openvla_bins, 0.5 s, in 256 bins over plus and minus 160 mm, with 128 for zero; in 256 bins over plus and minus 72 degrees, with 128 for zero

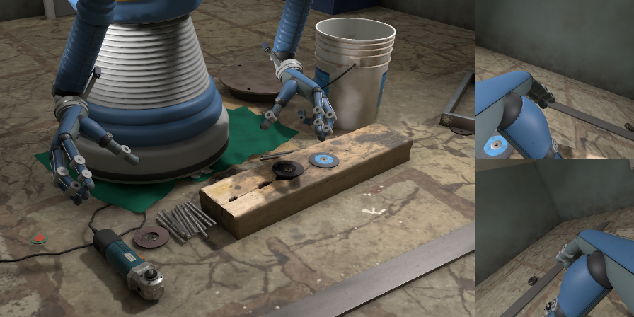R -318 32 1370, 73 67 -11, -44 34 -83, 154, tips 26 -17 196, 37 167 199, 7 168 200, -22 168 194. L 167 -94 1678, -35 88 -34, -86 -15 49, 154, tips 26 18 196, 41 -167 199, 11 -168 200, -19 -64 108. Camera 976, 1 -87 -49

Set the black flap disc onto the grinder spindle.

128 128 128 128 128 128 255 128 128 128 128 128 128 128 128 128 128 128 128 126 132 131 143 115 127 201 128 113 129 129 145 129 128 144 128 128 128 128
